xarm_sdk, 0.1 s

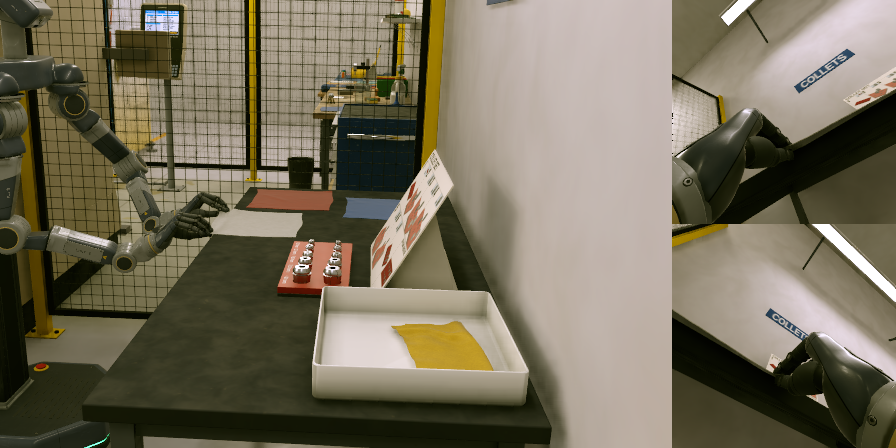R 585 -114 5, 98 9 -17, 17 2 98, 0, tips 13 39 125, 22 49 125, 5 53 127, -13 47 122, -27 49 109. L 584 104 4, 98 -8 -18, -18 2 -98, 0, tips 14 -41 126, 20 -53 126, 3 -47 126, -13 -47 122, -28 -49 109. Base. Camera 1017 -1948 554, -4 96 -27, 100 5 2
right.set_servo_cartesian([585.1, -114.3, 4.9, 100.1, 0.1, 95.1])
right.set_gripper_position(0)
right.move_thumb(13.2, 39.5, 125.3)
right.move_index(22.2, 48.7, 125.1)
right.move_middle(4.5, 53.2, 126.7)
right.move_ring(-12.5, 47.0, 121.9)
right.move_little(-27.4, 49.0, 109.5)
left.set_servo_cartesian([584.4, 104.0, 3.7, -100.2, 0.1, -94.8])
left.set_gripper_position(0)
left.move_thumb(14.5, -41.0, 125.9)
left.move_index(20.4, -53.0, 126.3)
left.move_middle(3.1, -47.1, 126.0)
left.move_ring(-13.0, -46.6, 121.9)
left.move_little(-28.0, -48.9, 109.4)
base.move(0.0, 0.0, 0.0)

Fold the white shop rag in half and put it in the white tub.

right.set_servo_cartesian([585.4, -114.6, 4.3, 100.1, 0.0, 95.0])
right.move_thumb(16.4, 57.5, 119.1)
right.move_index(20.4, 40.4, 121.6)
right.move_middle(4.8, 45.9, 123.3)
right.move_ring(-12.5, 46.9, 121.9)
right.move_little(-27.5, 48.9, 109.4)
left.set_servo_cartesian([584.5, 104.3, 3.2, -100.3, 0.1, -94.8])
left.move_thumb(17.0, -61.4, 119.3)
left.move_index(19.6, -38.9, 121.3)
left.move_middle(4.1, -42.1, 123.6)
left.move_ring(-13.0, -46.5, 121.9)
left.move_little(-27.9, -48.9, 109.4)
base.move(-0.1, 0.1, 0.0)
